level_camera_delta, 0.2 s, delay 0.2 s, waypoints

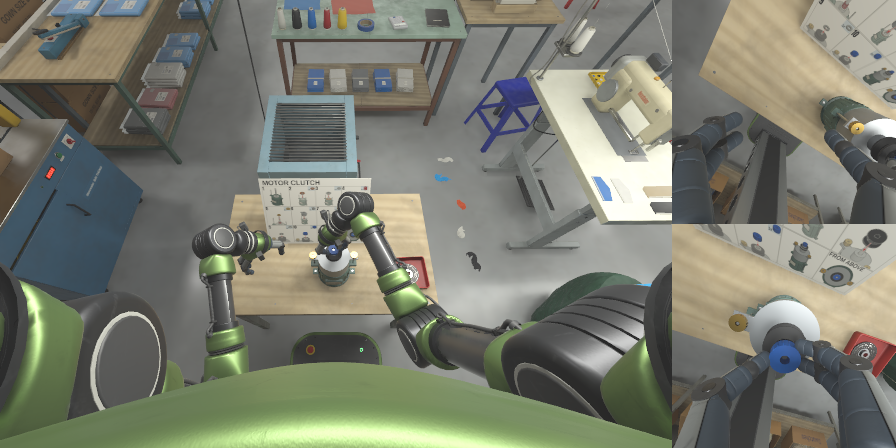R -9 834 332, 1 100 0, 89 -1 46, 25, tips 0 -22 145, 12 20 147, -12 21 146. L -218 799 281, 0 100 0, 86 0 51, 89, tips 0 54 145, 12 -53 146, -12 -53 146. Base. Head 0 63. Camera 1824, 0 89 45, 100 0 0

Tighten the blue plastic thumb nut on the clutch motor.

R500500500500618500483t500521491i500481494m500484495 L500500500500500500501t500500500i500500500m500500500 B500500500
